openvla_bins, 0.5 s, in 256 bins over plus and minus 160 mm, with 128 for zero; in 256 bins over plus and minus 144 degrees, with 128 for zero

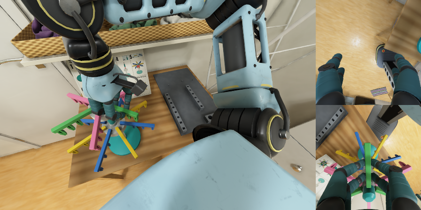R -110 11 293, -3 59 81, -36 75 -56, 5, tips 18 -11 130, 19 10 131, -19 11 130, -19 -11 130. L -483 251 231, 0 59 81, 79 -50 36, 112, tips 19 66 131, 19 -66 131, -19 -66 131, -19 66 131. Base. Head -38 54. Camera 572, 0 -59 -81

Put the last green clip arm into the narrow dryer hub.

128 126 130 128 128 128 0 128 128 128 128 128 128 128 128 128 128 128 128 128 128 128 128 128 128 255 128 128 128 128 128 128 128 128 128 128 128 128 128 128 128 128 128
